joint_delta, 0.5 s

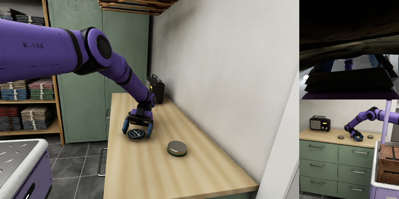R joints -64 83 -18 48 6 111 -15, 601 465 29, -38 -79 -48, 91 -42 -1, 94. Camera 521 -122 360, 21 93 -30, 98 -20 5

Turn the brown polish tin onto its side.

R496476501513502485505500
